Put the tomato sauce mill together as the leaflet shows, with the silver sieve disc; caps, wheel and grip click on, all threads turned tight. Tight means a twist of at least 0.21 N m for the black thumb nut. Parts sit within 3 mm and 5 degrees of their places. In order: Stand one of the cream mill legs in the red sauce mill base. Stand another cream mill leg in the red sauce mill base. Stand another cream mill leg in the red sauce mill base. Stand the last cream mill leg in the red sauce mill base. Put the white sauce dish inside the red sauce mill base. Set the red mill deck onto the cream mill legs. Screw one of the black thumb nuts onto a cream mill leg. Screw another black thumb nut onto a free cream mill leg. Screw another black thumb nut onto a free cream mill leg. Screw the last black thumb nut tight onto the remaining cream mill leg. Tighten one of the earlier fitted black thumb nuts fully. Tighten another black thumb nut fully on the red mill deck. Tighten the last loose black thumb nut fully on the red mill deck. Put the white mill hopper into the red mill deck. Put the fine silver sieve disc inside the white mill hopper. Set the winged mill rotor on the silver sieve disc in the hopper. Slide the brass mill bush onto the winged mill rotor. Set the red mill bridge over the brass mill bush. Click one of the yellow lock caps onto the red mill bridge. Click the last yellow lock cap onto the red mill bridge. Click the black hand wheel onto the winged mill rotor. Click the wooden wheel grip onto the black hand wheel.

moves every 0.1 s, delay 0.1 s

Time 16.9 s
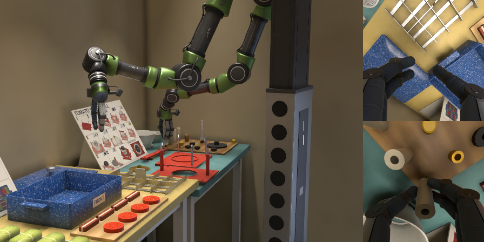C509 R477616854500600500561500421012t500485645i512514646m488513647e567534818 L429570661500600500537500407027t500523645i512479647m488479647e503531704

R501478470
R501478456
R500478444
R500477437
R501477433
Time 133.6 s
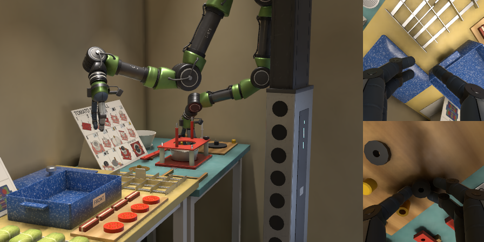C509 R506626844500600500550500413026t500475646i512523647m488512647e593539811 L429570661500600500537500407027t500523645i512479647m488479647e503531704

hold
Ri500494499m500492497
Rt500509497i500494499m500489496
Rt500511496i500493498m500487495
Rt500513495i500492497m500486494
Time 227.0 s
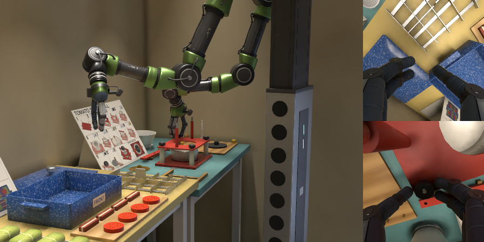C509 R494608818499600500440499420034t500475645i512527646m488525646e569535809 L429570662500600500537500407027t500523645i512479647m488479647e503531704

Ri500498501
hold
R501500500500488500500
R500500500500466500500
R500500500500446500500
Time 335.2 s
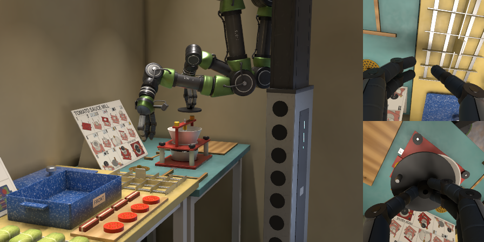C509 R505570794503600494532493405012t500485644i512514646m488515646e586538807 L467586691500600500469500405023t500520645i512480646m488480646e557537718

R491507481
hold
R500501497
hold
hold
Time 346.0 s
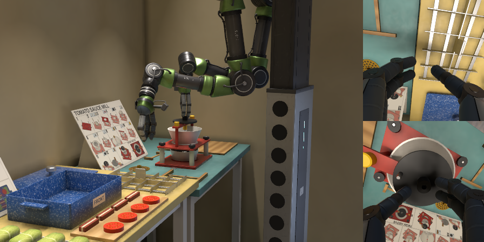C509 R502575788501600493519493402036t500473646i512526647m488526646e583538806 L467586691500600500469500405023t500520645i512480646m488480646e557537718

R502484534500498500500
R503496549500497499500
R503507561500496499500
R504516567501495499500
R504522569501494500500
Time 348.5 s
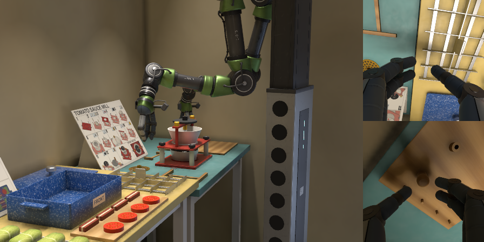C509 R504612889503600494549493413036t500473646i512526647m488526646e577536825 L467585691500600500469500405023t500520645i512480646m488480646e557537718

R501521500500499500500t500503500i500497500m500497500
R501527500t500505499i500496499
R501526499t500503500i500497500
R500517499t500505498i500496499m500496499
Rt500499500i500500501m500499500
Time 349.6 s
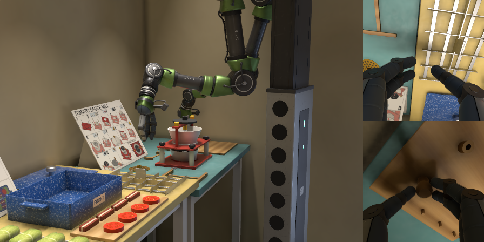C509 R504622889504600494550493414022t500480645i512518647m488519647e574535827 L467586691500600500469500405023t500520645i512480646m488480646e557537718

Rt500499500i500499499m500495500
Rt500503499i500496499m500498499
Rt500509496i500492497m500494497
Rt500516494i500488496m500491496
Ri500489496
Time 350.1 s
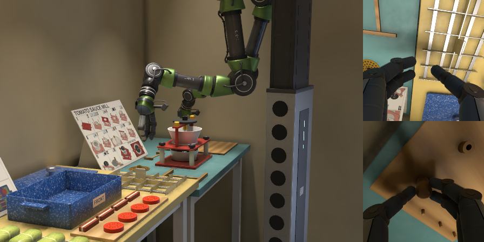C509 R504622889504600494550493414017t500482645i512516647m488516646e574535827 L467586691500600500469500405023t500520645i512480646m488480646e557537718

Rt500513495m500491497
Rt500510497i500491497m500492498
hold
Rm500492497
Rt500510496
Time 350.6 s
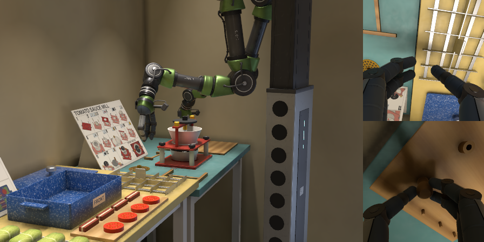C509 R504622889504600494550493414016t500482645i512516647m488515647e574535827 L467585691500600500469500405023t500520645i512480646m488480646e557537718

hold
hold
R501490498
R501480495
R501470484
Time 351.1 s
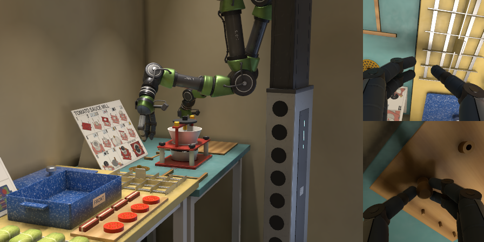C509 R504621889504600494550493414016t500482645i512516647m488515646e574535827 L467586691500600500469500405023t500520645i512480646m488480646e557537718

R501464472
R502460458
R502457449t500512496i500489496m500491497
R502457443t500513495i500488495m500490496
R502458440t500515494i500487495m500489496
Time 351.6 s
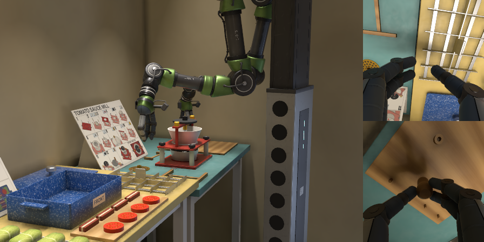C509 R504608878503600494550493414016t500482645i512516647m488515646e582537819 L467585691500600500469500405023t500520645i512480646m488480646e557537718

R502460438
R501461437
R501461437
R501462437
R502463436
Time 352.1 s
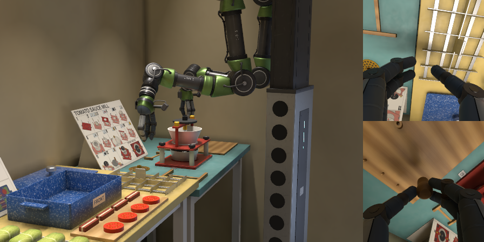C509 R505590851503600494550493414016t500483645i512516647m488515646e594539811 L467586691500600500469500405023t500520645i512480646m488480646e557537718

R502464435
R502465435
R502465434
R501466434
R501467434
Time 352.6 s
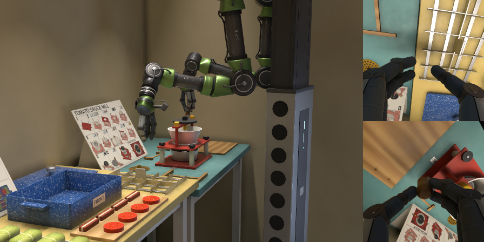C509 R505575825503600494550494414016t500483645i512516647m488515646e596539811 L467586691500600500469500405023t500520645i512480646m488480646e557537718

R501470437
R501474441
R501482451
R501489462
R501496477
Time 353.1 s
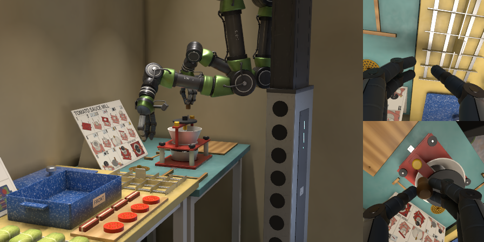C509 R506565802503600494550493414016t500483645i512516647m488515646e591539810 L467586691500600500469500405023t500520645i512480646m488480646e557537718

Rt500509497i500491497m500493498
R501499496
hold
Rt500510497m500492497
hold
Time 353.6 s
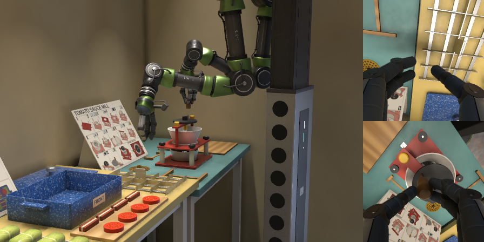C509 R506564798504600494550493414016t500482645i512516647m488515646e590538809 L467586691500600500469500405023t500520645i512480646m488480646e557537718

R501504500
R501513500500500501500
R501518501
R502519501
R501516500
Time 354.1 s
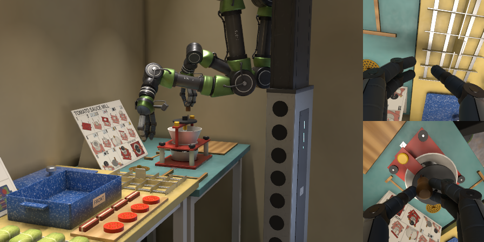C509 R505569798503600494550493414016t500482645i512516647m488515646e591539810 L467586691500600500469500405023t500520645i512480646m488480646e557537718

R502513500
R501512500
R502514500
R502513500
hold
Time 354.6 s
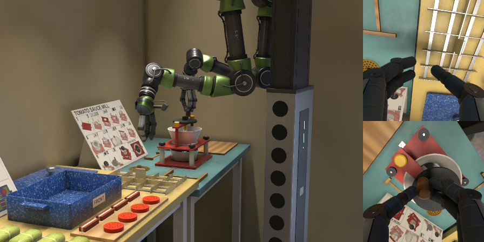C509 R506574798503600494550493414016t500482645i512516647m488515646e593539810 L467586691500600500469500405023t500520645i512480646m488480646e557537718

hold
R501501500
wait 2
Rt500508497i500493497m500494498
R501499500t500503499i500498499m500498499
Rt500499500i500501500m500501500
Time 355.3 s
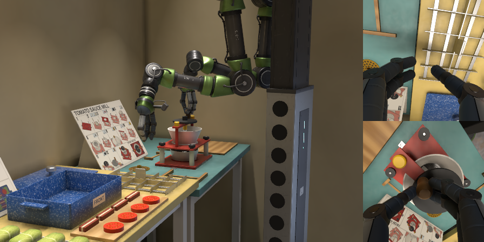C509 R506576798503600494550493414017t500482645i512516647m488515646e593539810 L467586691500600500469500405023t500520645i512480646m488480646e557537718

Rt500498500i500502500m500502500
Rt500497500i500503500m500503500
Rt500496500i500504500m500504500
Rt500492500i500508500m500508500
Rt500494500
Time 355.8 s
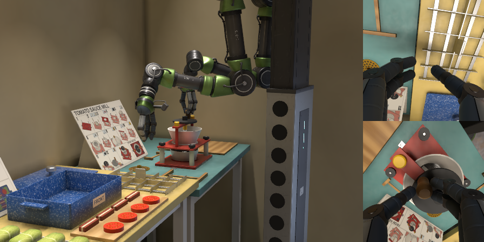C509 R506576798503600494550493414025t500478645i512520647m488519646e593539810 L467586691500600500469500405023t500520645i512480646m488480646e557537718

hold
Ri500502500m500503500
hold
R501498500
R501496500
R501490500
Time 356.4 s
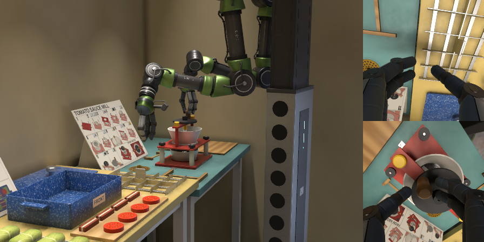C509 R506576798503600494550493414036t500473645i512526647m488526646e593539810 L467586691500600500469500405023t500520645i512480646m488480646e557537718

R501483499
R503482496502500501500
R505484492504500502500
R509490486505500503500
R511495483505500503500
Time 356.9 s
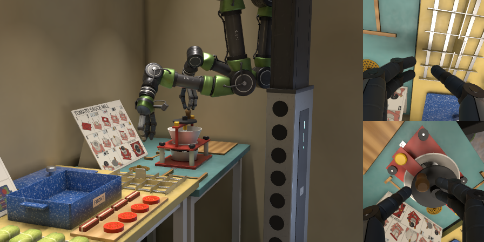C509 R506570796502600496550496414036t500473645i512526647m488526646e592539810 L467586691500600500469500405023t500520645i512480646m488480646e557537718

R511499484
R508502488
R505506494
R503509497
R502512499
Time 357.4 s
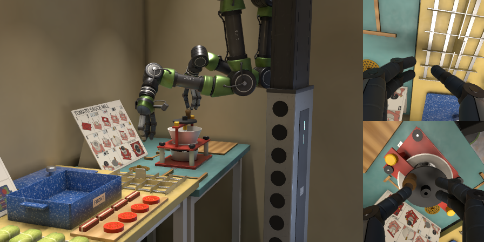C509 R509570791499600500550500413036t500473645i512526647m488526646e594539810 L467586690500600500469500405023t500520645i512480646m488480646e557537718

R501513500
R501517499t500500501
R501520499
R502521498t500502502
R501522498
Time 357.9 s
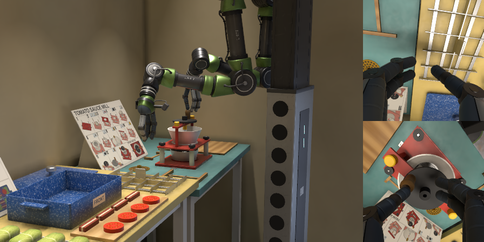C509 R509572792497600502550503413038t500471644i512526647m488526646e594538810 L467585691500600500469500405023t500520645i512480646m488480646e557537718

Rt500503502
hold
R501517498t500504503
R501512498
R501506498t500505503
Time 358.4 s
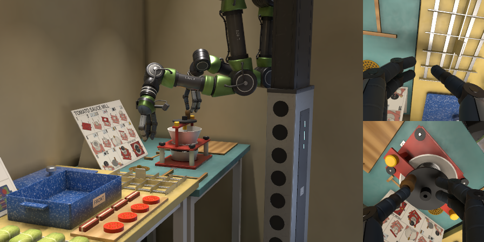C509 R509572792496600504549506413038t500471644i512526647m488526646e595539811 L467585691500600500469500405023t500520645i512480646m488480646e557537718

R501501498
R501497498t500506502
R501493499t500506501
R499493504496499497500t500505500
R495493510495500497500
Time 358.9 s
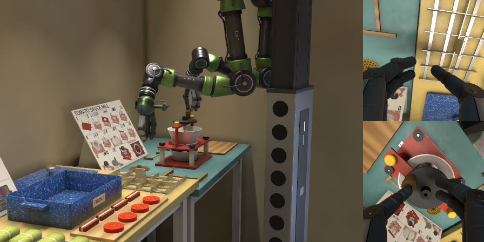C509 R509571791498600502550502413035t500475647i512526647m488526646e594539810 L467586690500600500469500405023t500520645i512480646m488480646e557537718

R493496516494500497500t500498498
R491499518494500497500t500496498
R493505515
R495510510
R499515505
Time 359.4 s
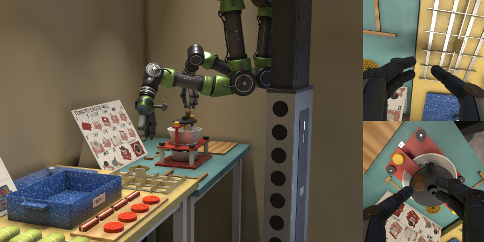C509 R506570796503600494550494414035t500474646i512526647m488526646e592539810 L467585690500600500469500405023t500520645i512480646m488480646e557537718

R500518502
R501515501
R501510500
hold
hold
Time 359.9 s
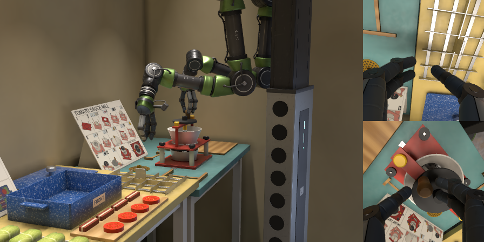C509 R505575798503600494550493414036t500473645i512526647m488526646e593539810 L467585691500600500469500405023t500520645i512480646m488480646e557537718

hold
Rt500504500i500495500m500496500
Rt500505500m500495500
Ri500495500
Rt500505500i500494500m500495500
Rt500505500i500494500m500495500
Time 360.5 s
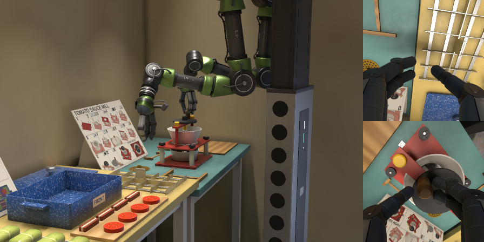C509 R505576798503600494550493414028t500477645i512522647m488522646e593539810 L467586691500600500469500405023t500520645i512480646m488480646e557537718

Ri500494500
Rt500505500i500494500m500495500
Rt500499500i500499499m500495500
Rt500501500i500498499m500499500
Rt500505498i500495498m500498499
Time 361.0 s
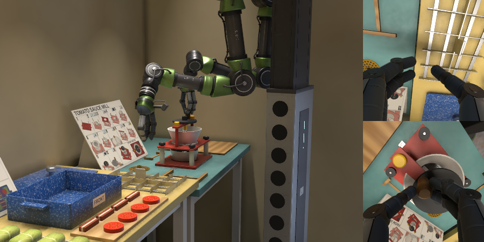C509 R505576798503600494550493414020t500480646i512517647m488517647e593539810 L467586691500600500469500405023t500520645i512480646m488480646e557537718

Rt500509497i500494498m500497498
Rt500508497
hold
R502499500t500506498m500495498
R502498500i500494498
R502497500m500495499
R501497500
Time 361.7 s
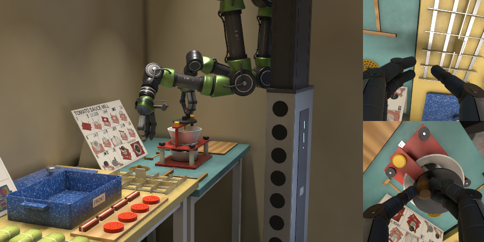C509 R505576798503600494550493414018t500482645i512516647m488517646e593539810 L467586691500600500469500405023t500520645i512480646m488480646e557537718

Rt500507498i500493498
hold
Rt500508498i500492498m500494498
Rt500508497
hold
Ri500492497
R502499501
R502500501
R502501502t500504499i500496499m500497499
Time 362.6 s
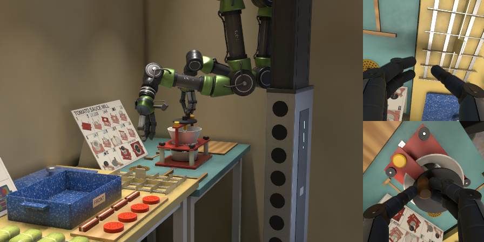C509 R505576798503600494550493414017t500482645i512516647m488517647e593539810 L467586691500600500469500405023t500520645i512480646m488480646e557537718

Rt500501500i500500501m500500501
Rt500499500i500502500m500502500
Rt500497500i500503500m500503500
Rt500496499i500504499m500504499
Rt500492500i500509500m500508500
Ri500507500m500506500
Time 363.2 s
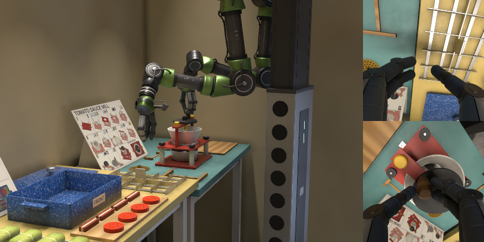C509 R506576798503600494550493414023t500479645i512519647m488520647e593539810 L467586691500600500469500405023t500520645i512480646m488480646e557537718

hold
Ri500502499
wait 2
R501499500
R501493500
R501484500
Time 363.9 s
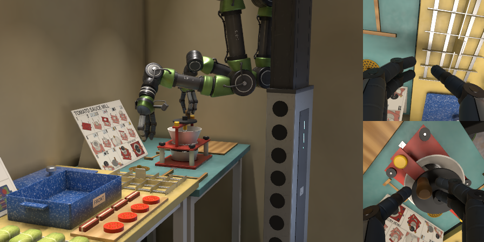C509 R506576798503600494550493414036t500473645i512526646m488526647e593539810 L467586691500600500469500405023t500520645i512480646m488480646e557537718

R503474501
R506469503
R514468508
R523471515
R529476520
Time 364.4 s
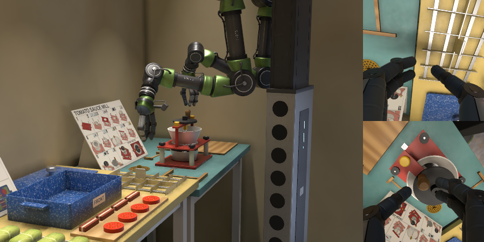C509 R509565800503600494550494414036t500473645i512526646m488526647e594539810 L467586690500600500469500405023t500520645i512480646m488480646e557537718

R529481520
R523488516
R514493509
hold
hold
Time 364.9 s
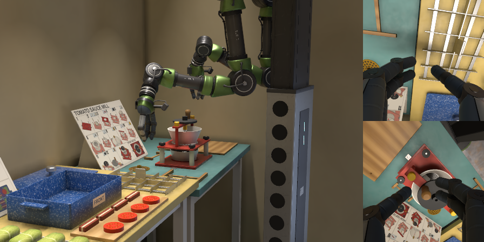C509 R516560806503600494550493414036t500473645i512526646m488526647e600538812 L467585691500600500469500405023t500520645i512480646m488480646e557537718

hold
hold
hold
hold
hold
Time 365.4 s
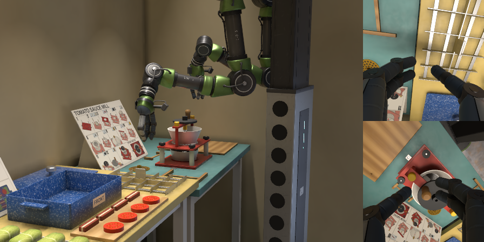C509 R516559806503600494550493414036t500473645i512526646m488526647e600538812 L467586691500600500469500405023t500520645i512480646m488480646e557537718

hold
hold
hold
hold
hold
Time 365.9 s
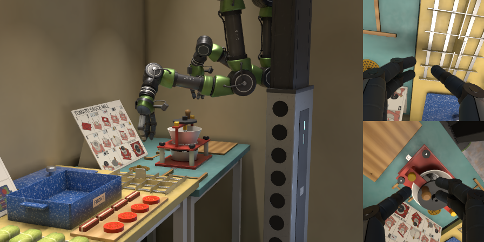C509 R516559806503600494550493414036t500473645i512526646m488526647e600538812 L467586691500600500469500405023t500520645i512480646m488480646e557537718

done
